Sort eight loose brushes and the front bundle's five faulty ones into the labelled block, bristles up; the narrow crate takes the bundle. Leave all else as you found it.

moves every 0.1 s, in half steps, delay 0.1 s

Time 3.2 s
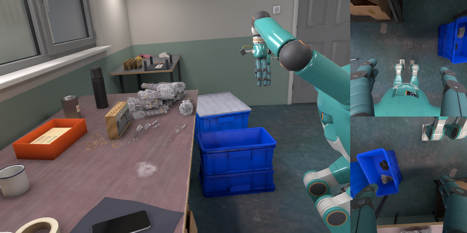C520 R613593620500600500486500401126t500425646i512574647m488574647e670563658 L580571534501600500513500599126t500575645i512426647m488426647e586537464

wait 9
R501500503 Lt500499500i500501500m500501500
R511500511 Lt500491500i500509500m500509500
R522500524 Lt500488500i500512500m500512500
R540500545 Lt500489500i500511500m500511500
R554500559e575514503 Lt500492500i500511500m500511500
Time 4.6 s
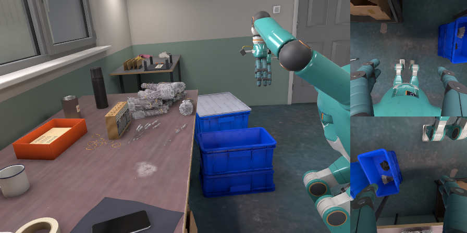C520 R616593623500600500487500401126t500425646i512574647m488574647e677564659 L580571534501600500513500599112t500565646i512436647m488436647e586537464

R559500566e581516499 Lt500493500i500511500m500511500
R558500565e578512493 Lt500494500i500511500m500511500
R544498551e562504491 Lt500494500i500511500m500511500
R529498534e537504494 Lt500494500i500511497m500511497
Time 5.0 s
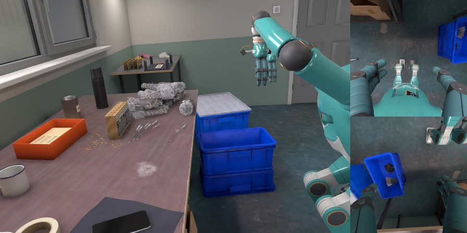C520 R628593637500600500486500401126t500425646i512574647m488574647e693566658 L580571534501600500513500599091t500557646i512449647m488449647e586537464

R515500517 Lt500493500i500511493m500511493
Lt500492500i500512487m500512487
Lt500491497i500512486m500512486
Lt500491494i500511491m500511491
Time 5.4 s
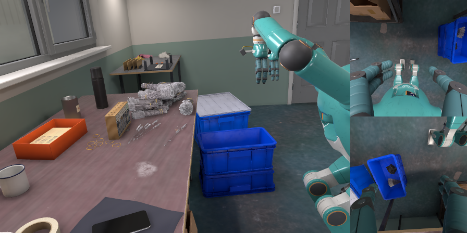C520 R631593640500600500487500401126t500425646i512574647m488574647e696567657 L580571534501600500513500599067t500549646i512464638m488464638e586537464

Lt500491491i500510496m500510496
Lt500490488i500509499m500509499
R500498500 L500498500t500489489i500511499m500511499
R500490500e494500504 L500490500t500491492i500506499m500506499e497500503
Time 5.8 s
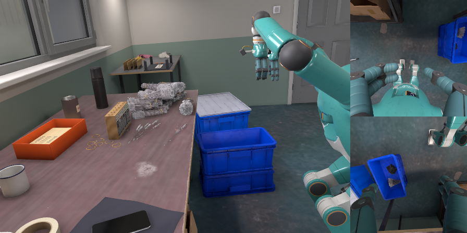C520 R631593640500600500486500401126t500425646i512574647m488574647e696567657 L580571534501600500513500599042t500535635i512476631m488476631e586537464

R500480500e493494506 L502478501t500493497i500505500m500505500e496496505
R500470500e497478503 L502470501t500494499i500503500m500503500e498486506
R502462501e500468500 L503462499t500495500e500478506
R500454500e497464501 L501454498t500493500e501472507
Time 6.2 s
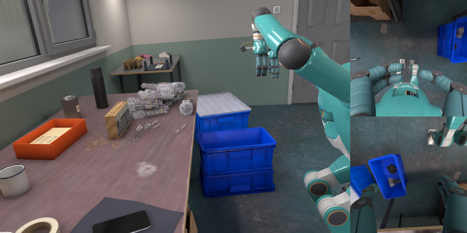C520 R631587640500600500486500401126t500425646i512574647m488574647e694563658 L580566534501600500513500599027t500526629i512482631m488482631e586534466

R500454500e497462501 L500452500499500502500t500494500e503470508
R500458500e500462500 L500458500t500495500e504468506
R500462500502500501500e503462499 L500462500t500499499i500501499m500501499e503468503
R500462500e503462499 L500462500t500498499i500503499m500503499e504466502
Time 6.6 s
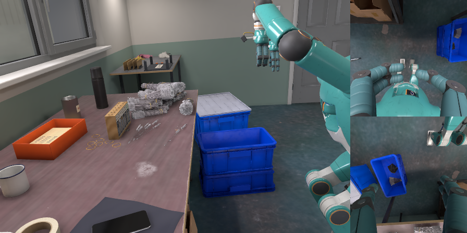C520 R631577640500600500486500401126t500425646i512574647m488574647e694554658 L580556534500600500513500599019t500520630i512483631m488483631e587527467

R500460500e502460501 L500458500t500498499e504466502
R500458500e503458499 L500456500t500500501i500499500m500499500e504464502
R500456500499500502500e503456499 L500456500t500499501i500498501m500498501e506460502
R500454500e503456499 L500456500e506460500
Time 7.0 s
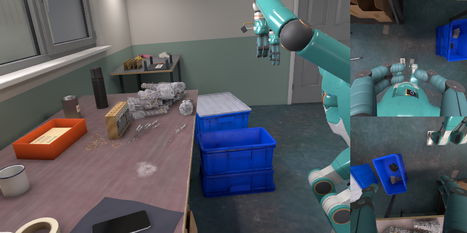C520 R631568640499600501486501401126t500425646i512574647m488574647e694545658 L580547534500600500513500599017t500519629i512485630m488485630e588519468

R500454500e500456500 L502454501e508460501
R500458500e500458500 L502458501e506460500
R500458500e500456500 L500458500e506458500
R500452500e500454500 L500452500e508456501
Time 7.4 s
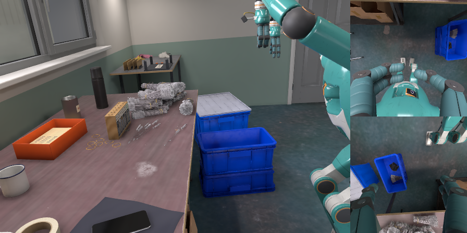C520 R631559640499600500487500401126t500425646i512574647m488574647e694536658 L580537534500600500513500599017t500518630i512483631m488483631e589510468

R501452498e500454500 L500450500502500501500e511454500
R501456498e500458500 L502454501e511456500
R502458501e502458501 L502458501499500502500e511458500
R502456501e504456500 L502456501e513454501
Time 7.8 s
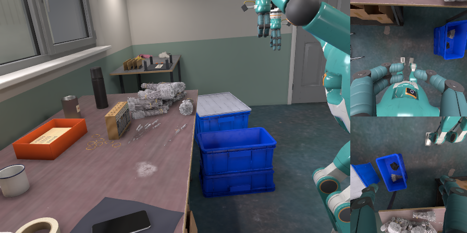C520 R631548640499600500487500401126t500425646i512574647m488574647e694526658 L581526534499600500513500599017t500518630i512483631m488483631e591500469

R500456500e505452498 L500456500e515452500
R500460500e505454498 L500460500e515456500
R500460500e507454499 L500460500e517458501
R500460500e508450497 L500460500e519456501
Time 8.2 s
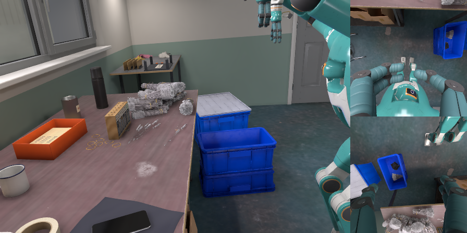C520 R631539640499600500487500401126t500425646i512574647m488574647e695516658 L581517534499600500513500599017t500518630i512483631m488483631e595490469

R498466499e510450496 L498468499e522460500
R497478501e510452496 L496480500501500498500e519470501
R497488501501500498500e508462497 L495492502e514482502
R496498500 L495502502499500497500
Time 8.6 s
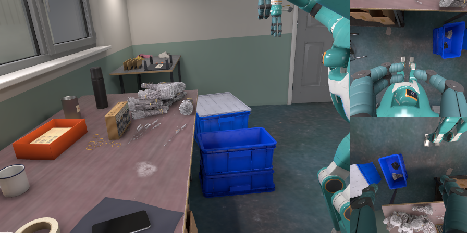C520 R631533640499600501486500401126t500425646i512574647m488574647e697506657 L580511534499600500513500599017t500518630i512483631m488483631e599483469

R497506501499500497500
hold
hold
hold
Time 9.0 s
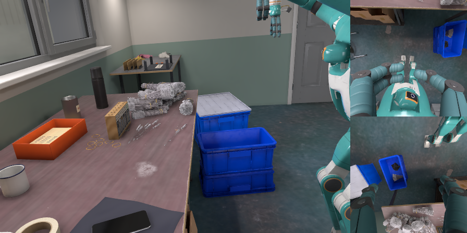C520 R630534640501600500487500401126t500425646i512574647m488574647e697505657 L579512534501600499513500599017t500518630i512483631m488483631e599484470

hold
L500498500 B504499499
B511497497
B520496495
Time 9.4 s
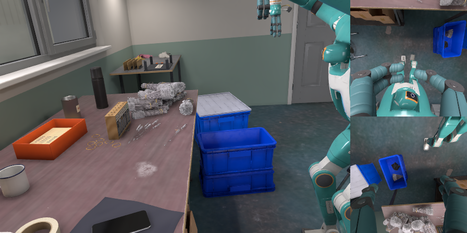C520 R630533641500600500486500401126t500425646i512574647m488574647e695505657 L579512535500600500513500599017t500518630i512483631m488483631e597484471

R495500502 B528494493
B536492492
B544489490
B550488488
